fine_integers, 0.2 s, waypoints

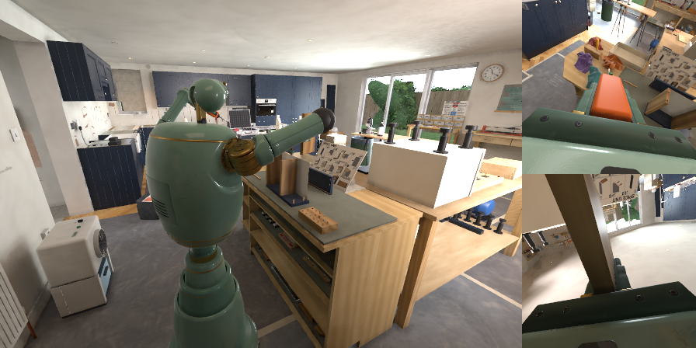R 637 -154 1250, 100 -5 0, 5 100 0, 18. L 467 490 1359, 87 0 -49, -2 -100 -2, 42. Base. Camera -450 -756 1431, 71 63 -32, 66 -75 -1
63703,-15429,125028,367,15680,-432,1784,46665,49022,135904,-27005,440,-15802,4183,0,0,0

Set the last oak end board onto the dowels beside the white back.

63719,-15413,125083,365,15664,-432,0,46669,49028,135937,-26992,435,-15823,3179,-1067,3902,-984
